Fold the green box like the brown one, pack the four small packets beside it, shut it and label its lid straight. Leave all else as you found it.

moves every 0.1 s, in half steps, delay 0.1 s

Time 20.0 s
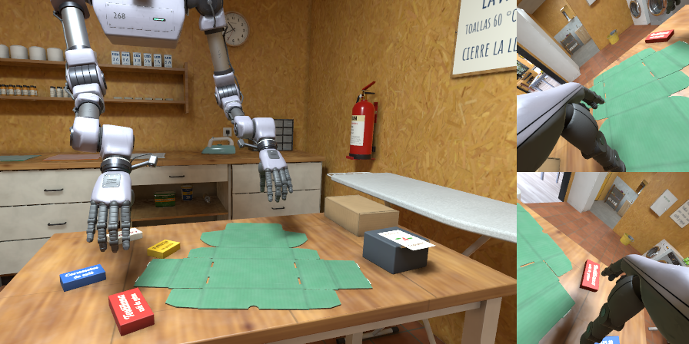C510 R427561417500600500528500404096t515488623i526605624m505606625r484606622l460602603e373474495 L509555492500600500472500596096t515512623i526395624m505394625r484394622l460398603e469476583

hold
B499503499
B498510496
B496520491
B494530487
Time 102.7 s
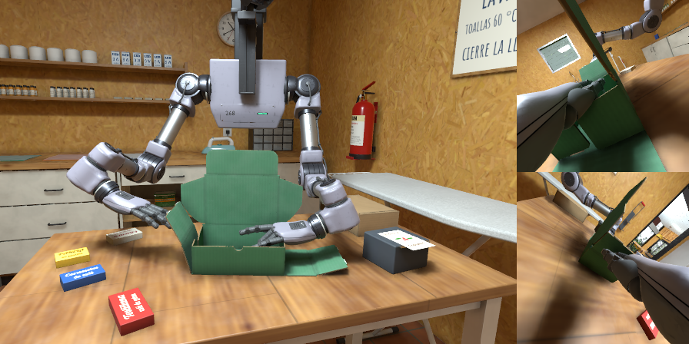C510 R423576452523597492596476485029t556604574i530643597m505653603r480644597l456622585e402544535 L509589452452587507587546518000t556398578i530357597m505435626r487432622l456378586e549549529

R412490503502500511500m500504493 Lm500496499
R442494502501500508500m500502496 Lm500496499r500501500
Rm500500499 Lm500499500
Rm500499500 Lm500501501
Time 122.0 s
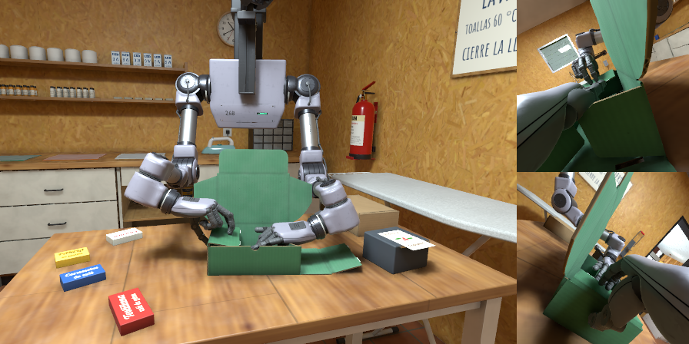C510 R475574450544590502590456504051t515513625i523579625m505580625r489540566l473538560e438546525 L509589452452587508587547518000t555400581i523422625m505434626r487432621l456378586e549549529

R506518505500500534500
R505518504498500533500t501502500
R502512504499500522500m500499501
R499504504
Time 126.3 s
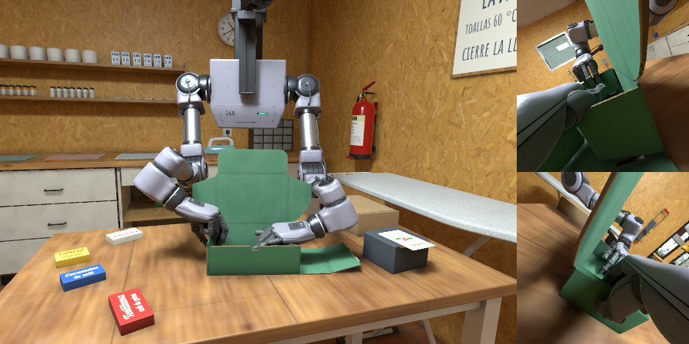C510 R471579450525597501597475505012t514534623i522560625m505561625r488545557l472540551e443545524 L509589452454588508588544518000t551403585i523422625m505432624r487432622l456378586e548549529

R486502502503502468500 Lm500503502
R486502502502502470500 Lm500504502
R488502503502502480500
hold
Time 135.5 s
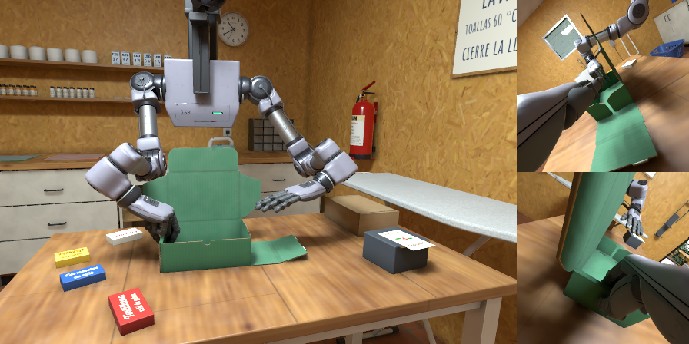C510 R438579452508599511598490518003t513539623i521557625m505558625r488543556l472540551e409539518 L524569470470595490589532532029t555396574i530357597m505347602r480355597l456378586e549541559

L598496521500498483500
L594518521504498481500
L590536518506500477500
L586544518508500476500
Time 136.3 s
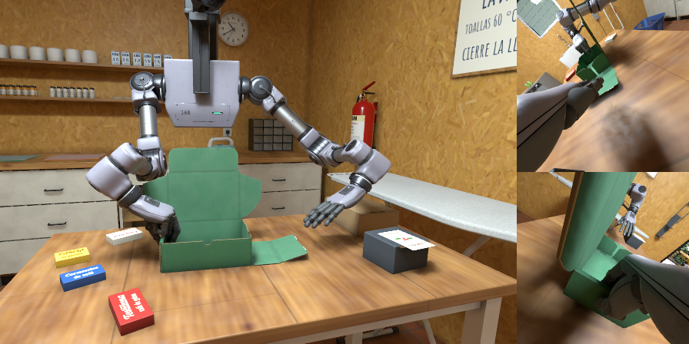C510 R439579452508599510598491519003t513539623i521557625m505557625r488543556l472540551e410538518 L560578478495600495594506534029t555396574i530357597m505347602r480355597l456378586e563530563

hold
L502506501
L504542505501498498500
L505578506501496498500
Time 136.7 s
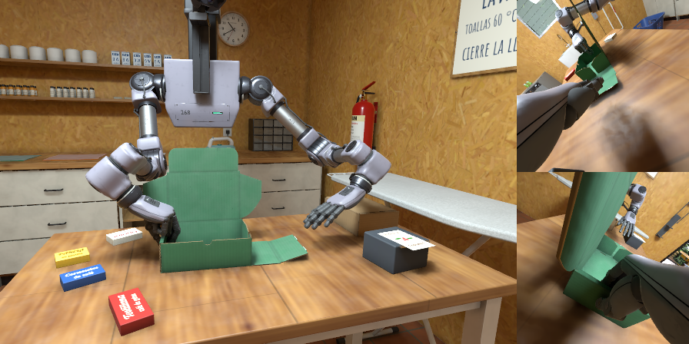C510 R439579452508599510598491519003t513539623i521557625m505557625r488543556l472540551e410538518 L560580478496600495594506534029t555396574i530357597m505347602r480355597l456378586e563530563

L504580505
L503560502498498499500
L502530501
L493510500
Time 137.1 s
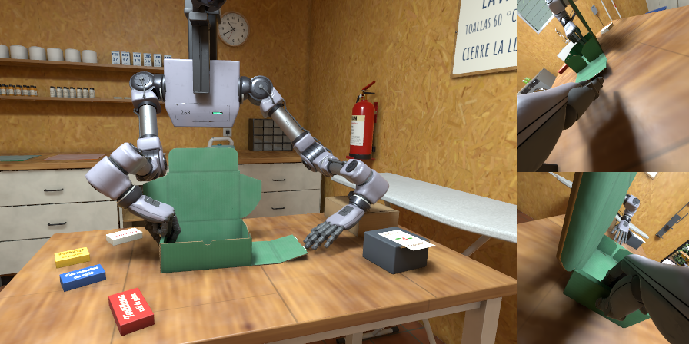C510 R439579452508599510598491519003t513539623i521557625m505558625r488543556l472540551e410538518 L560595479496600495593506536029t555396574i530357597m505347602r480355597l456378586e557535561

L476502495499500502500
L460498491
L461478492498500506500
L467456494497500508500
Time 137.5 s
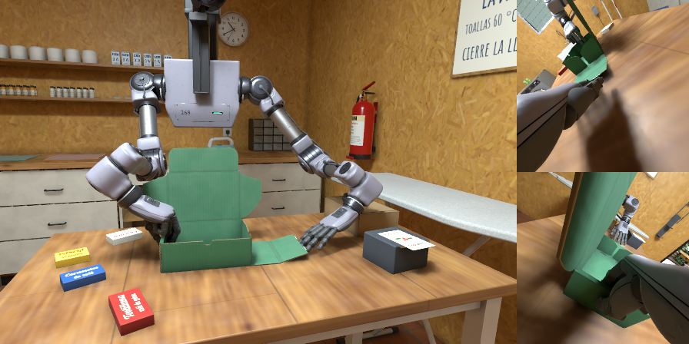C510 R439579452508599510598491519003t513539623i521557625m505558625r488543556l472540551e410538518 L554595477495600494593507536029t555396574i530357597m505347602r480355597l456378586e554538561

L467454494497502508500
L457462491496502509500
L449470488497500510500
L447472489497500510500m500499499
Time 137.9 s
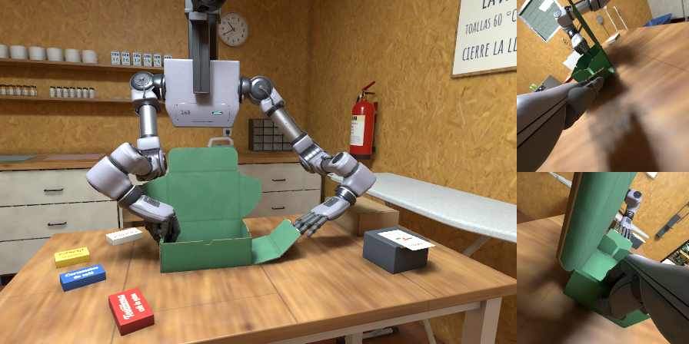C510 R439579452508599510598491519003t513539623i521557625m505558625r488543556l472540551e410538518 L545586476489599491593514535029t555396574i530357597m505348603r480355597l456378586e555537563

L445474487496500509500
L444476489497500508500
L442478488498500506500m500497497
L443478486498502506500
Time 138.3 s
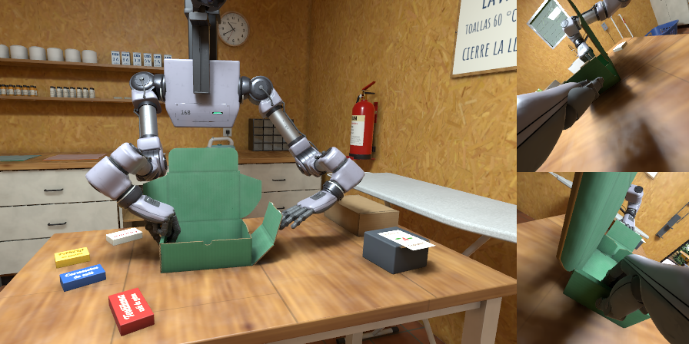C510 R439579452508599510598491519003t513539623i521557625m505558625r488543556l472540551e410538518 L533580473483598489592520535029t555396574i530357597m505348603r480355597l456378586e552540563

L445486487497502508500
L444492489497500508500m500498497
L444498489497500508500m500499498
L457502491m500498497
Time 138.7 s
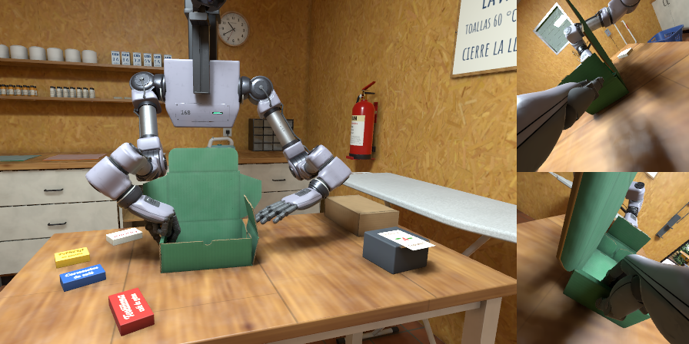C510 R439579452508599510598491519003t513539623i521557625m505558625r488543556l472540551e410538518 L520577470477597487590526534030t555396574i530357597m505346601r480355597l456378586e545544561

L510500503m500499499
L565494515501500496500
L598490521503500492500
L596490520503500492500m500501501
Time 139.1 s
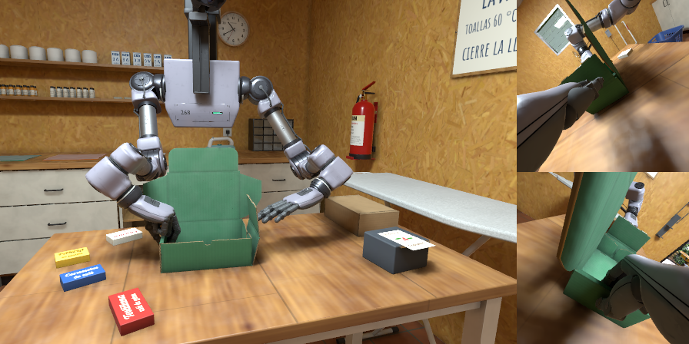C510 R439579452508599510598491519003t513539623i521557625m505558625r488543556l472540551e410538518 L526577471478597487591525534030t555396574i530357597m505345600r480355597l456378586e546544561

L594488521504500491500
L588488519505498489500m500501501
L553492511
hold
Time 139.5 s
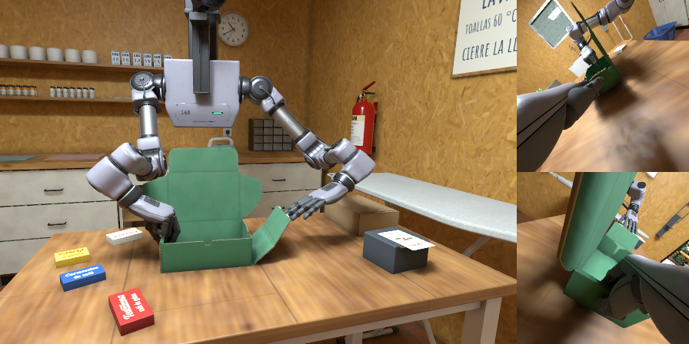C510 R439579452508599510598491519003t513539623i521557625m505558625r488543556l472540551e410538518 L545574475484598490592518535030t555396574i530357597m505346601r480355597l456378586e560534564

L502500501
hold
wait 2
L502498501
hold
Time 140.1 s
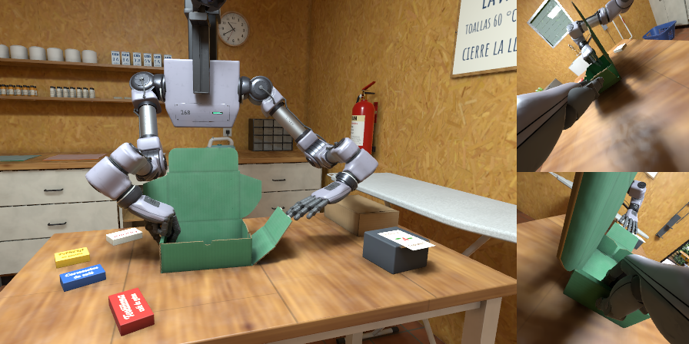C510 R439579452508599510598491519003t513539623i521557625m505558625r488543556l472540551e410538518 L545574475485598490592518535030t555396574i530357597m505346601r480355597l456378586e561532565

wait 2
Lt503502501i500501502m500501501
Lt519518511i499506507m500507507r501509508l500501501
Lt522547529i498520518m500519515r505546523l505521515
Lt501575544i497528522m500532519r508589506l513562514
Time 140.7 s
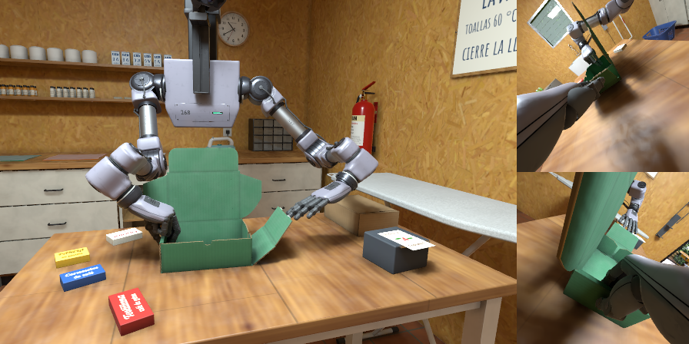C510 R439579452508599510598491519003t513539623i521557625m505558625r488543556l472540551e410538518 L545574475485598490592518535032t561400577i530358599m505348604r480357599l456378586e561532565

Lt457590540i497528518m500532514r507589466l516579482
Lt444571522m500523509r504556450l511558461
Lt454542504i499511505m500516504l504523462
Lt479517498i500502501m500509502
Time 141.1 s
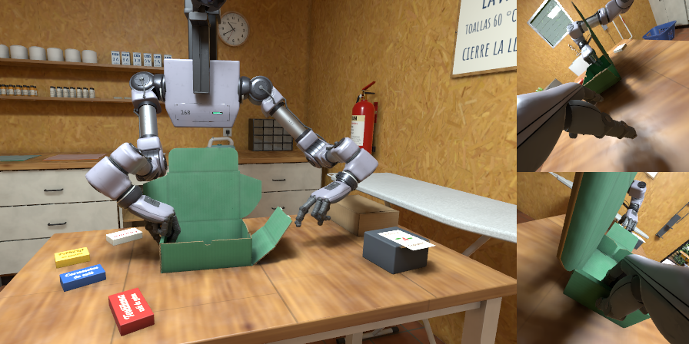C510 R439579452508599510598491519003t513539623i521557625m505558625r488543556l472540551e410538518 L545574475485598490592518535090t539494626i526392623m505385623r489458581l473459577e561532565

Lt490508498r500500494
L486504495500504500500t496496500i500504501m500505500l500500498
L457510484501510506500t498491501i499508501m500507500
L435514478501514508500t499488501i499510501m500510500
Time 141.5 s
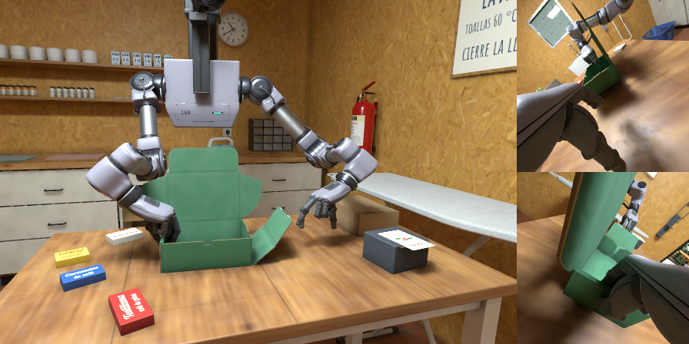C510 R439579452508599510598491519003t513539623i521557625m505558625r488543556l472540551e410538518 L544574475484598491592518534096t516510624i526396625m505394625r489460567l473463560e560533564

L430516477501516508500t500489500i499510500m500510500
L435512480501512508500t500489500i499510500m500511500
L445504485500506507500t500490500i499510500m500511500
L454496489500502507500i499510500m500511500
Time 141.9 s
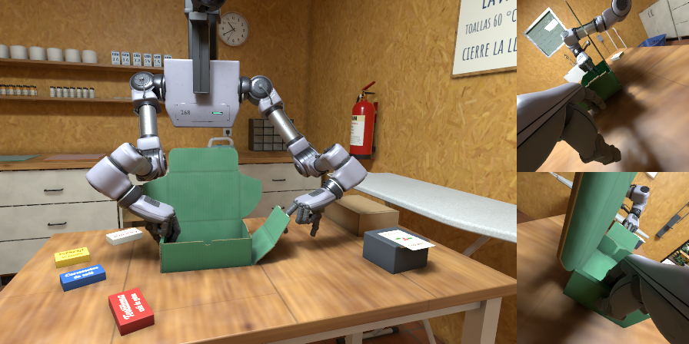C510 R439579452508599510598491519003t513539623i521557625m505558625r488543556l472540551e410538518 L530577470477597493594524525072t515495625i524409626m505407625r489460567l473463560e548541555

L461492492499502509500t500495500i500504500m500505500
L466490493497500510500t500497500i500503500m500505500
L473490493497500515500m500502500
L476490495495500516500t500487498i499507499m500507498r500500498l500499498
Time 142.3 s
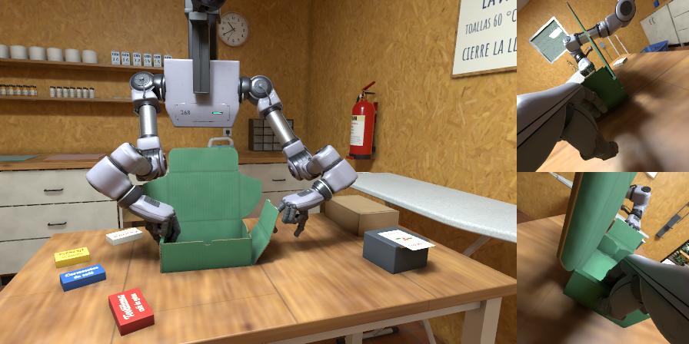C510 R439579452508599510598491519003t513539623i521557625m505558625r488543556l472540551e410538518 L520576468471595492592530523055t515488625i524418626m505417625r489460567l473463560e543543553

L476490495494500518500t501474495i499514498m500513497r500500497l500500497
L474492496494500518500t502471493i499516497m500515496r500500497
L474492496497500518500t500510502i500496501m500495502r500500501l500500501
L472492494497500518500m500488503l500500502
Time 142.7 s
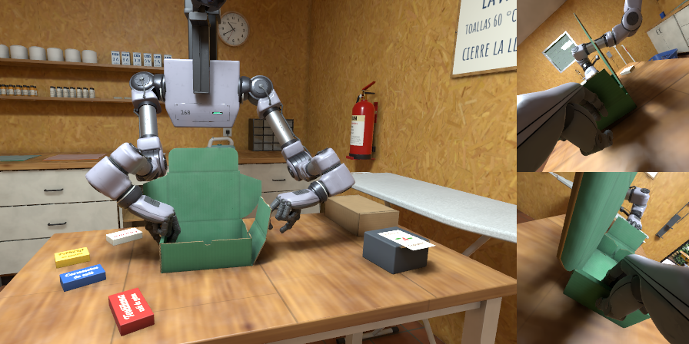C510 R439579452508599510598491519003t513539623i521557625m505558625r488543556l472540551e410538518 L514574466459590489588543522019t516465621i522431624m505431623r489460564l473463557e542543553

L472492494495500516500m500485503
L472492494495500516500t499509500m500491501l500500501
L472494494495500516500
L470496493497500515500
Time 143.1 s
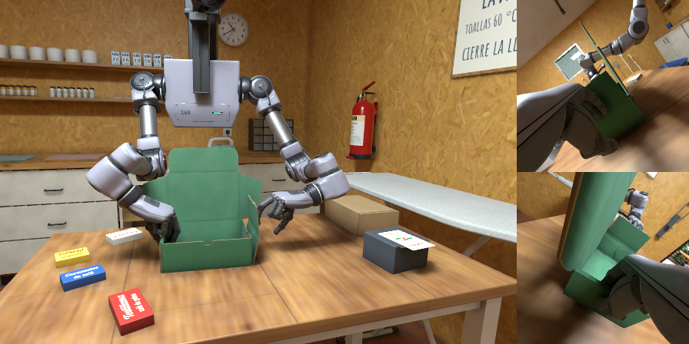C510 R439579452508599510598491519003t513539623i521557625m505558625r488543556l472540551e410538518 L508572465448584487582554521050t515485625i523421626m505418626r489460566l473463559e540544553

L470498493497500515500m500499500
L470498493496500512500m500501500
L472500494497500510500
L469502495m500500501
